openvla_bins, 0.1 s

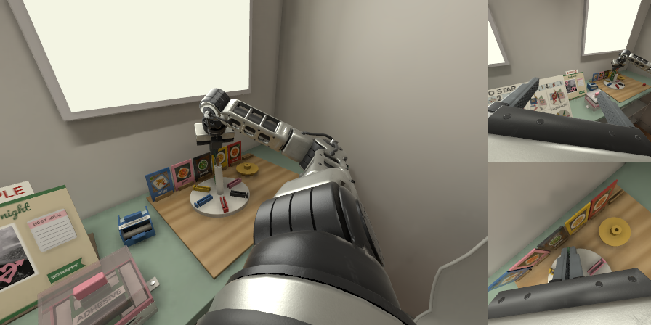R -103 -41 641, -15 49 86, 96 -14 25, 3. L -328 140 -185, -31 -35 88, 94 6 35, 110. Base. Head -70 28. Camera 414, 0 -88 -47

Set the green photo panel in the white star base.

128 129 128 127 128 128 0 128 128 128 128 128 128 255 128 128 128 128 128
